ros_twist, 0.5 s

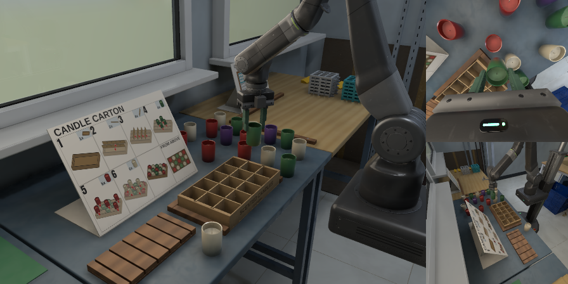R 506 -59 155, 0 -1 -100, -57 -82 0, 48. Base. Camera -53 966 625, 53 -74 -41, -81 -58 1

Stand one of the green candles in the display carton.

twist: {linear: {x: 0.017, y: 0.241, z: -0.008}, angular: {x: -0.01, y: 0.01, z: -0.19}}
gripper: {position: 0.041}
cmd_vel: {linear: {x: 0.000, y: 0.000}, angular: {z: 0.000}}
